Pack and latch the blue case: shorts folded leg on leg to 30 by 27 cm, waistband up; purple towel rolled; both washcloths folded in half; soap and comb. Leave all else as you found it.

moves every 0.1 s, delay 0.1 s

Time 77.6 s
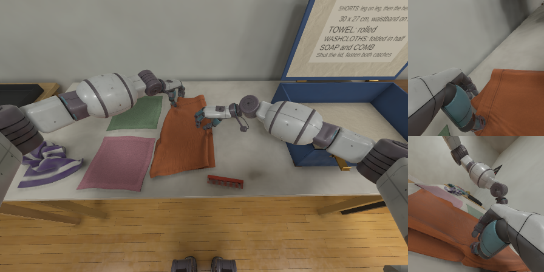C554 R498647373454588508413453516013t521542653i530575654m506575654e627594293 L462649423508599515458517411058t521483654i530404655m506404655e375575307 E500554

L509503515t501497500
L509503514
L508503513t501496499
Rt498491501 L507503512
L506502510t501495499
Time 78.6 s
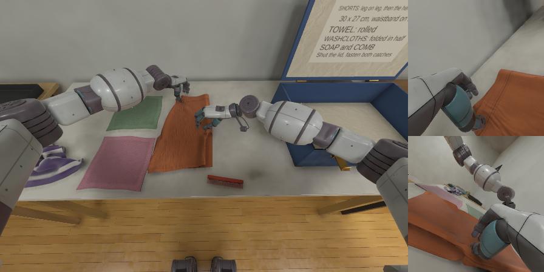C554 R498647373454588508413453516013t521541653i530575654m506575654e627594293 L468649432508599515458517411055t522480653i530404655m506404655e384576313 E500554

Rt499492502
Lt499498500
R501502501t499490501i500502500m500502500 L500500501
R502497501 L500495501t499499500
R503490501t499488501i500503500m500503500 L499488500t499500500i500499500m500499500e495492500
R504484500t500487501i500504500m500505500 L498482497e493489499
R503481500500501499500t500492501m500503500 L497480495500499500500t500501500i500498500e491489498
R502484499499505498500t501500499i500504500m500504500 L496485493499498500500t500502500i500499500
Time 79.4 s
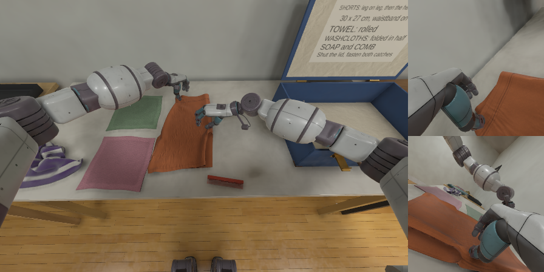C555 R500643373454588508413453516027t520530654i530578654m506578654e629592292 L468645431508598516458517411056t521479653i530404655m506403655e382573312 E500554

R501490499498509497500t501505499i500503500m500503500e511476505 L495492491499497501500
R501494500497510497500i500503500m500504500e511472506 L495494490498496501500t500502500
R501494500497510496500t501502499i500503500m500503500e508470508 L495494488498496501500i500499500m500499500
R502496499497511496500t500499500i500503500m500503500e507470508 L494496486498496500500
R501494498498511496500t500498500i500503500e506469509 L493496485498496500500
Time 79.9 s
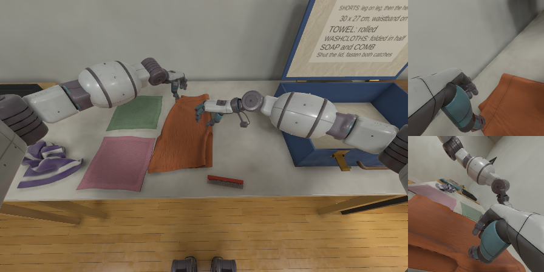C554 R501638373460591511414458529031t521532653i530583654m506584654e633580295 L465640427506599514463515408058t521481653i530403655m506403655e378571310 E500554

R500495498498510497500t500497500i500503500m500503500e504473508 L493496483498496500500
R500495498497510497500t500497500 L493496482498496501500t500501500m500499500
R500496499497510496500t500497500i500503500m500503500 L493496481498496501500
R500498498497510496500 L493498480498496501500
R500497499498511496500t500497500i500503500m500503500 L492497479498496501500
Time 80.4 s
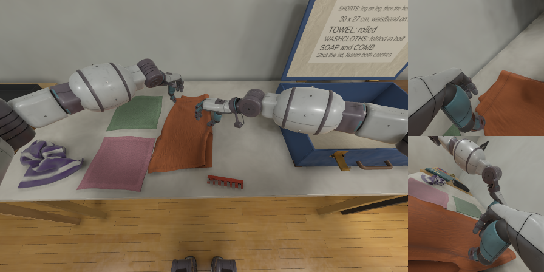C554 R501636372468594514419465546039t521528653i530587654m506587654e635570298 L462638418504599512469512406060t521482653i530402655m506401655e372570306 E500554

R500497499498511496500 L493497479498497500500t501501500i500499500
R500498499498511496500t500497500i500503500m500503500 L493498478498496500500
R500498498497511497500 L493498478498496501500i500499500m500499500
R500498499498511496500t501497500i500503500m500503500 L493498477498496501500t500501500
R500498499498510496500 L494499477498497501500e488495490
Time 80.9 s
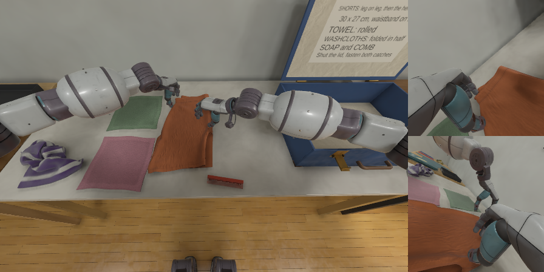C554 R502635372476596515427472563046t521525653i530592654m506591654e634577295 L458636407503600509476510403061t522483653i530401655m506401655e366570300 E500554

R499498499498510496500t500496500i500503500m500503500 L494500476497496500500
R499499498497510496500t500498500e493506504 L494499477497496500500t500501500i500499500
R499499498498511496500t500496500i500503500m500503500 L494499477498496501500
R500499499498511496500t500498500 L495500477498496501500m500499500
R499500498498510496500t500496500i500503500m500503500 L496500477498496501500
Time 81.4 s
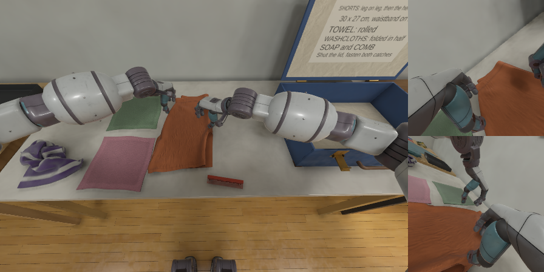C554 R502634371485598514438480576054t521521653i530595654m505595654e631582296 L455635395501600506482506402063t521484653i530400655m506400655e360569294 E500554

R499500499497510496500t500498500i500502500 L496500477498497500500
R498501498497510496500t500497500i500503500m500503500e489503509 L497500477498497500500
R498502498497511497500 L498502476
R497505498497511497500 L498505474e491498489
R497509498496511498500t500499500 L498509472
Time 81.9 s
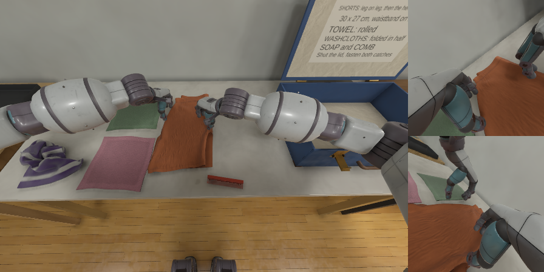C554 R502634370493599511453487587061t521517653i530599654m505599654e626584300 L453635383501600504488504401064t521484653i530400655m506399655e355569289 E500554

R496512498496510498500 L499513471
R497515498496510498500t500499500i500501500m500501500 L499517472
R496517499497510498500 L499519476
R497519499497510498500 L498520482
R498520499497508498500e489509503 L500521489
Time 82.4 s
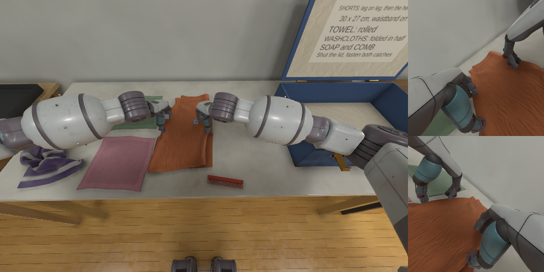C554 R501640369497600505469494595063t521516653i530600654m505600654e619590302 L452642369501600504488504401064t521484653i530400655m506399655e351571282 E500554

R499519500498505499500 L500520496
R500516501 L500518500e504505502
R500513499 L500514500e503503502
R500507499 L501508500
hold
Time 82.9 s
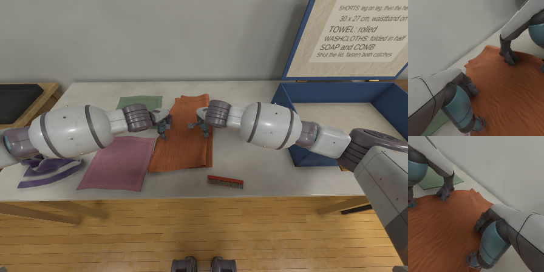C554 R500649369499600503477497597064t521516653i530600654m505600654e616594302 L452650367501600503488503401064t521485653i530400655m506400654e351574280 E500554

hold
hold
Rt501498501m501499500 Lt502501501
Rt501500500i500498500m501498500 L499505500t501500501
Rt501504500i500497500m500499500 Lt501495500i500503500m500502500
Rt501509500i500494500m500497500 Lt502491500i500506500m500503500
